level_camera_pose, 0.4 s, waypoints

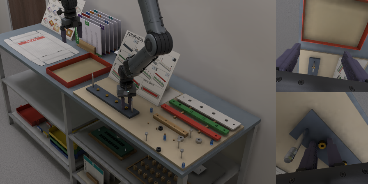R -38 1099 1621, 0 100 0, -99 0 -17, 25. L -357 880 1984, 0 100 0, 74 0 67, 94. Base. Camera 1145, 1 53 85, 100 -2 0
R490775655500600500401500483025 L411720746500600500574500567094 B500500500

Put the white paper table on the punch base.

R490763655500600500402500483065
